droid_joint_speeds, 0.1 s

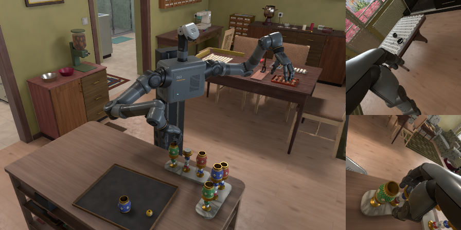R joints 5 64 5 123 105 -92 -55, 422 -278 198, 0 0 -100, -5 100 0, 46, tips 17 15 124, 26 78 124, 6 77 125, -13 42 59. L joints 0 76 47 120 85 -104 20, 422 463 449, 0 0 -100, -100 0 0, 96, tips 17 13 122, 29 -106 123, 6 -107 125, -18 -107 121. Torso joints 679. Camera 1441 -857 1020, -76 43 -49, 49 87 2

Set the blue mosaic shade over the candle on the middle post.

[0.06, 0.02, 0.06, -0.59, -0.15, 0.08, -0.03, 0.49, 0.000, 0.000, 0.000, 0.000, 0.000, 0.000, 0.000, 0.000, 0.000, 0.001, 0.000, 0.017, 0.00, -0.01, 0.00, -0.01, 0.00, 0.00, -0.01, 0.00, 0.000, 0.000, 0.000, 0.000, 0.000, 0.000, 0.000, 0.000, 0.000, 0.000, 0.000, 0.000, 0.000]
